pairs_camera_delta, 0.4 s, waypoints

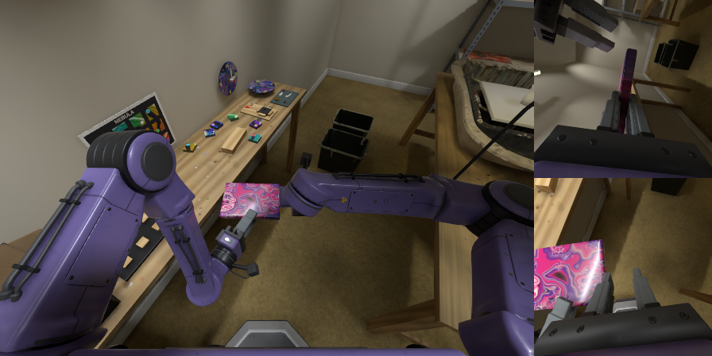R 76 63 597, 0 17 98, 100 -1 1, 33. L -45 114 614, 49 -67 56, 0 64 76, 16. Base. Head 0 50. Camera 679, 0 -64 -77

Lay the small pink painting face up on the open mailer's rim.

R: position x=-2 y=+0 z=-2 rotation rx=+0.1 ry=+0.1 rz=-0.1 | L: position x=-3 y=+0 z=-2 rotation rx=+0.3 ry=+0.1 rz=+0.0 grip=-6 | base forward=+1 left=+0 turn_left=+7.8
